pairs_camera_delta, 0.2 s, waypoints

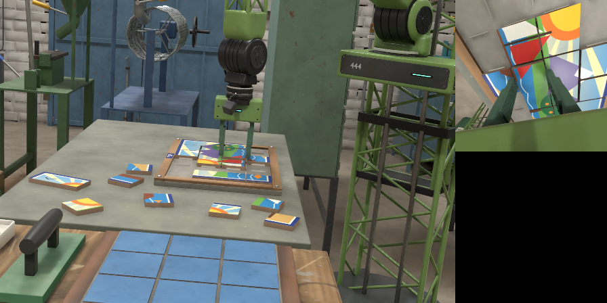R 17 7 1569, -7 97 24, -100 -8 2, 54. Base. Camera 391, 8 -97 -24

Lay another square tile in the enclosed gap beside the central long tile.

position x=+0 y=+2 z=+0 rotation rx=+0.1 ry=+0.1 rz=+0.2 grip=-11 | base forward=+0 left=+0 turn_left=+0.1
